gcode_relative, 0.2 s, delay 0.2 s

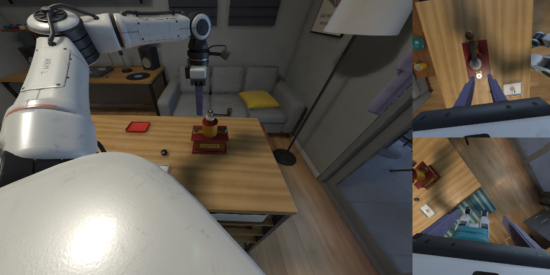R 370 -40 435, 0 0 -100, 0 -100 0, 128. L 442 436 223, -1 0 -100, -69 -72 1, 38. Base. Head 47 42. Camera 127 61 508, 51 54 -67, 73 -68 0

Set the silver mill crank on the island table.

T2 G91 G1 X8.0 Y-5.2 Z-0.7
